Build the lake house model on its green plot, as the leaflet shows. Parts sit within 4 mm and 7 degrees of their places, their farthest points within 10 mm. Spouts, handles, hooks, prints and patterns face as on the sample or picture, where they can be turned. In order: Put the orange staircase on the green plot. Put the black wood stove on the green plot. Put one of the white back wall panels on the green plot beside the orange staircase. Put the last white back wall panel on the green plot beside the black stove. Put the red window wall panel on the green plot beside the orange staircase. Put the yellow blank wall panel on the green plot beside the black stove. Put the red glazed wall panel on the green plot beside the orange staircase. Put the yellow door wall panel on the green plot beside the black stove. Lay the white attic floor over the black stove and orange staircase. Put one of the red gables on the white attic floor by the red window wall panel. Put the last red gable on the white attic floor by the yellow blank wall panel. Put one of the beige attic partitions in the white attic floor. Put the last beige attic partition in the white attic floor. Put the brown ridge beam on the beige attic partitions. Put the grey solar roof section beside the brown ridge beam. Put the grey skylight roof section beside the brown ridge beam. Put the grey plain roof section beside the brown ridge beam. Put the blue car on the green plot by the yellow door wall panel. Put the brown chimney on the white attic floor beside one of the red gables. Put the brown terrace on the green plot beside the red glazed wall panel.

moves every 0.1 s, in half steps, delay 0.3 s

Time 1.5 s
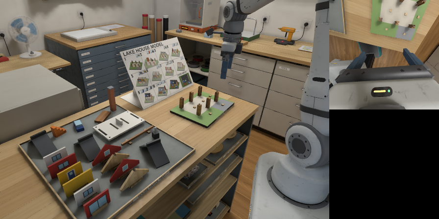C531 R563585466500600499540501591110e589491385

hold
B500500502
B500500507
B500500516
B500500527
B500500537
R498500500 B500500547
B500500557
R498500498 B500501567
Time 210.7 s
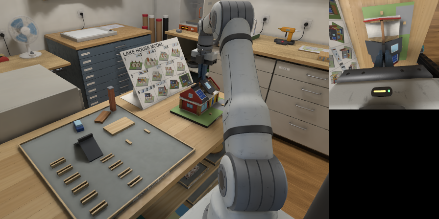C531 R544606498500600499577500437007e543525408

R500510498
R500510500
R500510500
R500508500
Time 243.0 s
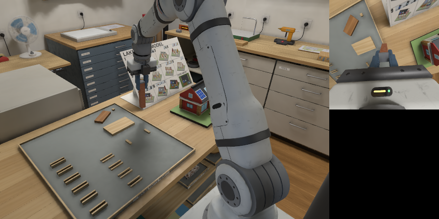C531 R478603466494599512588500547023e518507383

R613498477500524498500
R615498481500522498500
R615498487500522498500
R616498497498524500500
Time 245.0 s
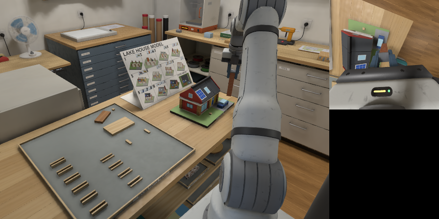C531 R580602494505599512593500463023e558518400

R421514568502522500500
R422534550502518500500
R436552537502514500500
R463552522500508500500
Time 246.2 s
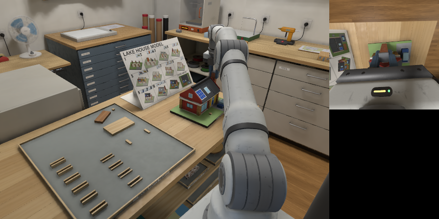C531 R565614523509599510577499437023e551553424

R492502490
R492502490
R494504492
R494504492500498502500
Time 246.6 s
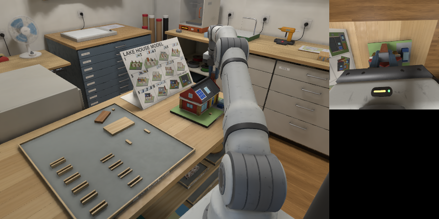C531 R564615521509599510577499437023e551550423

R496504494
R498504496
R500506498
R500508498
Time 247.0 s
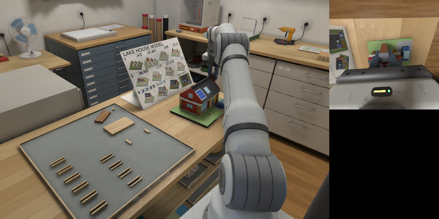C531 R563615520508599510578500437023e550547422

hold
R502502500
R502502502
R500502504500500498500
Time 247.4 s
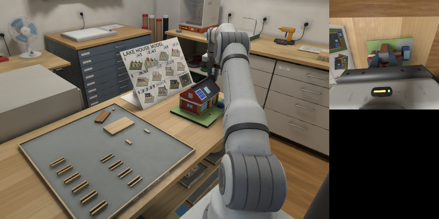C531 R563617520508599510578500437023e550547422

R498502502
hold
R500502498
R502502498
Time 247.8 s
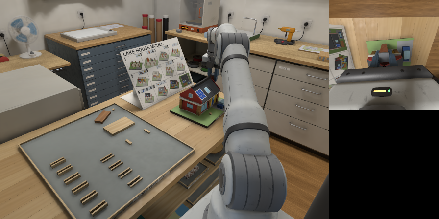C531 R563617520508599510578500437023e550548422

R502504500
R502506500
R502508500
R500508500
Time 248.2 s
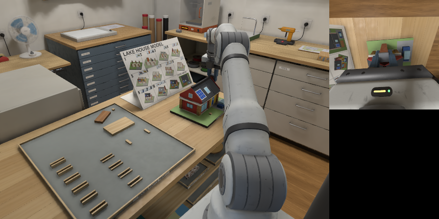C531 R562617520508599511578500437023e550547422

hold
R500506500
hold
hold
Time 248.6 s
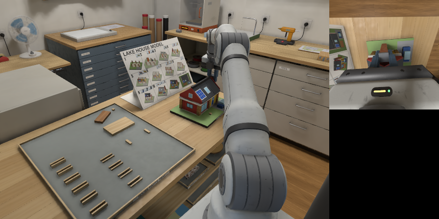C531 R562618520508599510578500437023e550547422

R502500500
R502498500500500500511
hold
hold
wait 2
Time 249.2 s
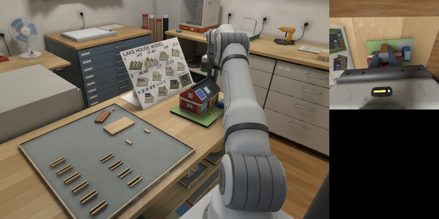C531 R563618520508599510578500437023e550547422

hold
R500480500
R498456498
R494432498500492500500
R484426493500482500505
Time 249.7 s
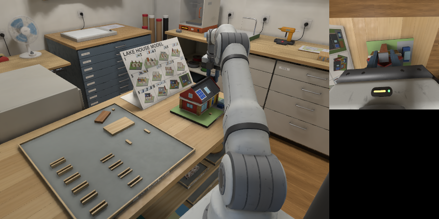C531 R563618520508599510578500437034e550547422

R463436486498472500500
R437454477498464502510
R413472470498460502500
R402488463498460502507
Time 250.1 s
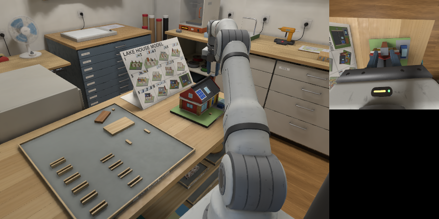C531 R561605519507599511583500444038e549542419

R394502461496460500500
R390508459496462500506
R388510459496462502500
R390510457496462502507
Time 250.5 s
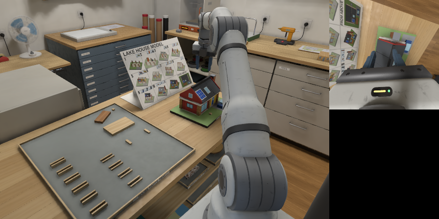C531 R546600514504599511594500465051e543534415

R390512457496462502500
R390512459498462500506
R390512459498462500500
R390512459496462500506
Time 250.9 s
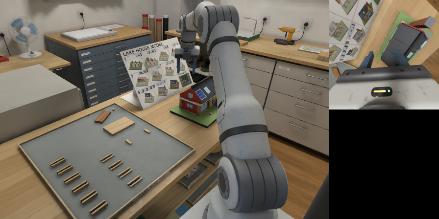C531 R521602504500600509600500495064e531526408

R390512457496462500500
R388512457496462500507
R390510457496462500500
R390512457496462500506
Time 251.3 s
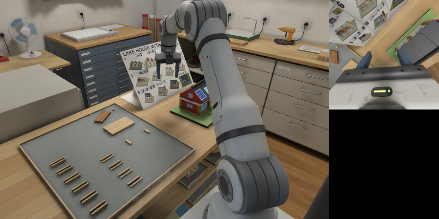C531 R498605496499600506598500522076e521525405

R390512459498462500500
R390512459498462498507
R390512457498462498500
R390514457496462498506
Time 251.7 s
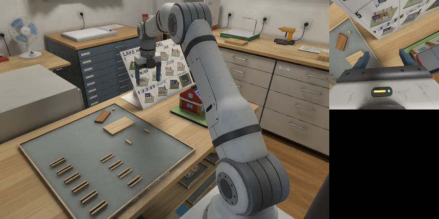C531 R475608487498600503588500547089e511526402

R392514459496462500500
R394518459498462498505
R402526461498462498500
R410536464498460498503
